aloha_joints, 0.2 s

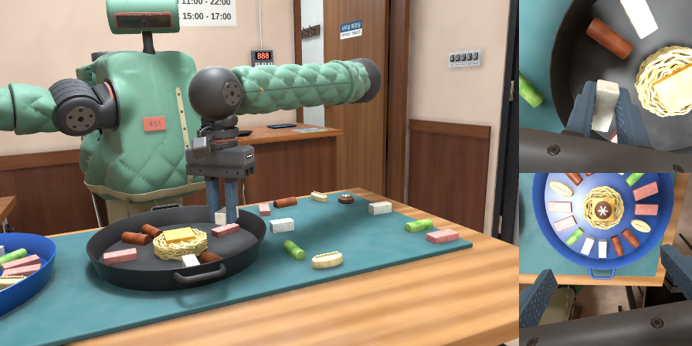R joints 152 87 -126 118 -75 111 -148, 535 -570 290, 0 0 -100, 0 -100 0, 110. L joints 94 13 -91 93 94 -89 19, 736 -162 91, 0 0 -100, -88 -48 0, 21. Torso joints 572. Base. Camera 1332 -498 313, -80 56 -22, 58 81 -5
[1.642, 0.228, -1.594, 1.624, 1.635, -1.553, 0.326, 0.19, 2.661, 1.518, -2.205, 2.052, -1.312, 1.945, -2.576, 1.00, 0.572, 0.000, 0.000, 0.000]

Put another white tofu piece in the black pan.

[1.643, 0.136, -1.599, 1.534, 1.639, -1.548, 0.492, 0.18, 2.660, 1.520, -2.206, 2.055, -1.313, 1.943, -2.576, 1.00, 0.574, 0.000, 0.000, 0.000]
